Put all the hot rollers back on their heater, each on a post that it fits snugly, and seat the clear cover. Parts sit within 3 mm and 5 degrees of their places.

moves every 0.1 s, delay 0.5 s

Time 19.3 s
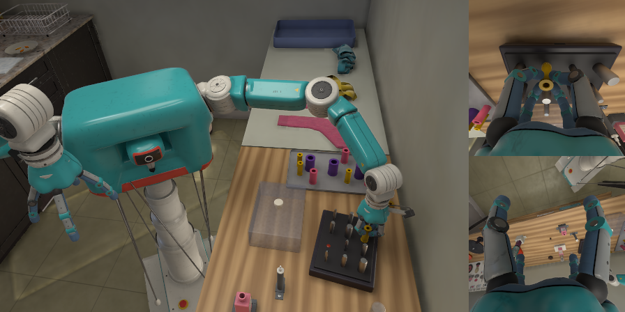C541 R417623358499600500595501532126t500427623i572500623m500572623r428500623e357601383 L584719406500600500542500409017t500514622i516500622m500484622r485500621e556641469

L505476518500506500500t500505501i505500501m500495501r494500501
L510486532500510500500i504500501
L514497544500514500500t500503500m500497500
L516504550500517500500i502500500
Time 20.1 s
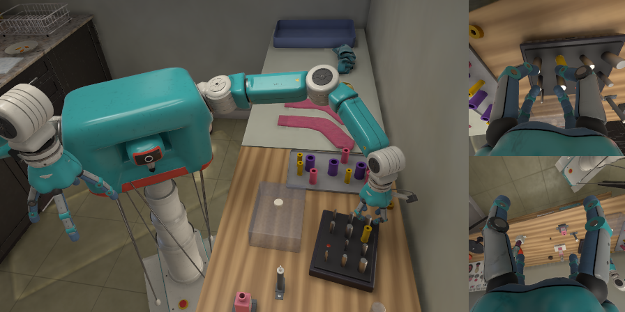C541 R417623358499600500595501532126t500427623i572500623m500572623r428500623e357601383 L587711417500600500531500405038t500526623i526500623m500474623r474500623e557636477

L516507550500517501500
L516507550500517501500
L517507550500516500500
L515507545500515500500
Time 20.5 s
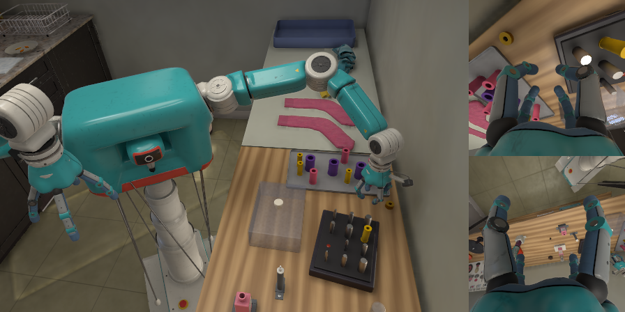C541 R417623358499600500595501532126t500427623i572500623m500572623r428500623e357601383 L595714438500600500506500400041t500527623i527500623m500473623r473500623e558634494

L512507538500513500500
L507507523500508500500
L504507511500504500500
L501506504
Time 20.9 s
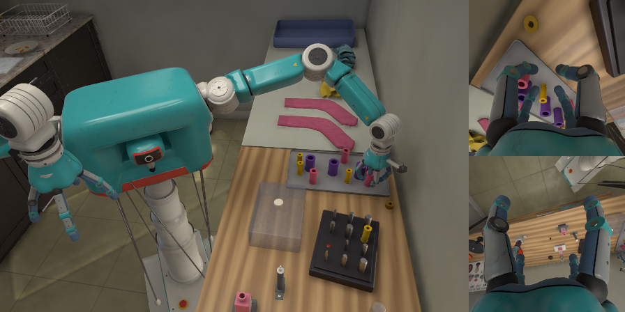C541 R417623358499600500595501532126t500427623i572500623m500572623r428500623e357601383 L602717460500600500481500402041t500527623i527500623m500473623r473500623e557632505

L500503502
hold
hold
L500499500
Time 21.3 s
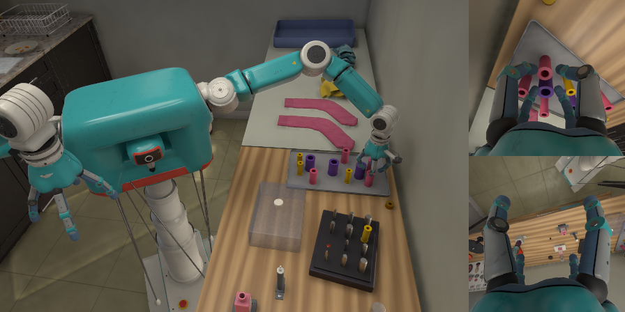C541 R417623358499600500595501532126t500427623i572500623m500572623r428500623e357601383 L607721473500600500466500406041t500527623i527500623m500473623r473500623e556631510

hold
L500500500
L500505501
L500511501t500496500i496500500m500504500r504500500
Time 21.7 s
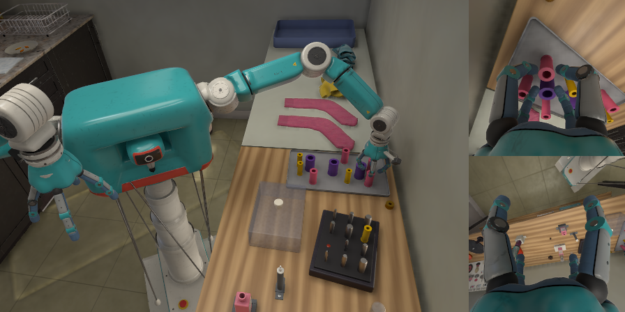C541 R417623358499600500595501532126t500427623i572500623m500572623r428500623e357601383 L607723474500600500465500406041t500527623i527500623m500473623r473500623e556632510

L500514501t500489500i488500500m500512500r511500500
L500513501t500491500i491500500m500510500r509500500
L500508501t500492497i486500495m500513495r513500495
Lt500501500i499500500m500501500r501500500
